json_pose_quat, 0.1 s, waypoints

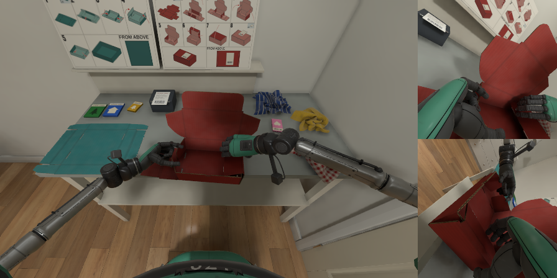R 472 -103 859, 48 0 -88, 3 100 2, 63, tips 15 10 124, 21 91 125, 4 84 125, -13 81 121, -27 83 109. L 457 115 873, -3 -98 -20, -100 4 0, 43, tips 21 -7 125, 17 -86 126, 6 -44 72, -10 -41 64, -21 -39 58. Base. Head 0 45. Camera 106 0 1362, 66 0 -75, 0 -100 0
{"right": {"position": [0.472, -0.103, 0.859], "rotation": [0.249, 0.020, 0.968, 0.007], "gripper": 0.063, "thumb": [0.015, 0.010, 0.124], "index": [0.021, 0.091, 0.125], "middle": [0.004, 0.084, 0.125], "ring": [-0.013, 0.081, 0.121], "little": [-0.027, 0.083, 0.109]}, "left": {"position": [0.457, 0.115, 0.873], "rotation": [0.456, 0.538, -0.557, 0.440], "gripper": 0.043, "thumb": [0.021, -0.007, 0.125], "index": [0.017, -0.086, 0.126], "middle": [0.006, -0.044, 0.072], "ring": [-0.010, -0.041, 0.064], "little": [-0.021, -0.039, 0.058]}, "base": [0.000, 0.000, 0.000], "head": [0.001, 0.787]}

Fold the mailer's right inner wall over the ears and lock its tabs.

{"right": {"position": [0.473, -0.101, 0.858], "rotation": [0.242, 0.016, 0.970, 0.025], "gripper": 0.067, "thumb": [0.015, 0.008, 0.124], "index": [0.021, 0.093, 0.125], "middle": [0.004, 0.082, 0.126], "ring": [-0.013, 0.082, 0.121]}, "left": {"position": [0.456, 0.115, 0.867], "rotation": [0.457, 0.539, -0.556, 0.437], "gripper": 0.045, "thumb": [0.015, -0.005, 0.124], "index": [0.015, -0.088, 0.126], "ring": [-0.010, -0.041, 0.063], "little": [-0.021, -0.039, 0.057]}}
